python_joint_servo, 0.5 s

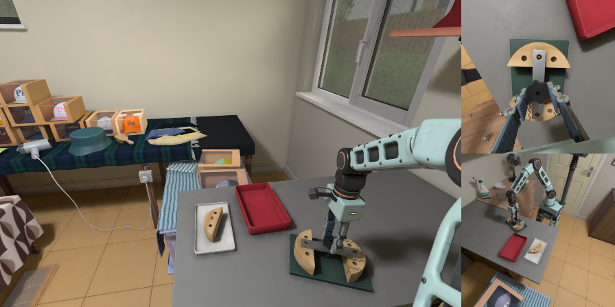R joints 42 30 33 100 -20 56 -97, 503 -144 1057, 0 0 -100, 99 10 0, 42. Torso joints 436. Base. Camera 11 140 1602, 89 5 -46, 6 -100 0
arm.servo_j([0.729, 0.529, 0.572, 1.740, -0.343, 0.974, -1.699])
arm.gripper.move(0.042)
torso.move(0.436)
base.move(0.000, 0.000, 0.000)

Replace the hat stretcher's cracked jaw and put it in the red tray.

arm.servo_j([0.910, 0.610, 0.841, 1.736, -0.528, 1.040, -2.746])
arm.gripper.move(0.032)
